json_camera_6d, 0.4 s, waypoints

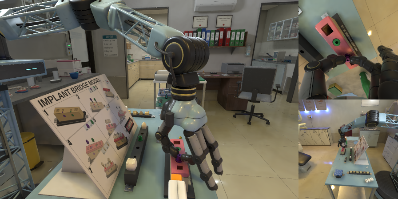R 86 163 446, 1 96 29, 75 18 -64, 8, tips 0 -18 157, 30 95 176, 0 13 160, -30 101 174. Camera 1224, -1 -96 -29
{"arm": {"position": [0.086, 0.163, 0.446], "rotation": [0.664, -0.224, 0.713, 0.747, 0.182, -0.639], "gripper": 0.008, "thumb": [0.000, -0.018, 0.157], "index": [0.030, 0.095, 0.176], "middle": [0.000, 0.013, 0.160], "ring": [-0.030, 0.101, 0.174]}}

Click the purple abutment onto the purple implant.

{"arm": {"position": [0.087, 0.173, 0.449], "rotation": [0.664, -0.225, 0.713, 0.747, 0.181, -0.639], "gripper": 0.000, "thumb": [0.000, -0.014, 0.155], "index": [0.030, 0.094, 0.176], "middle": [0.000, 0.005, 0.155], "ring": [-0.030, 0.108, 0.170]}}
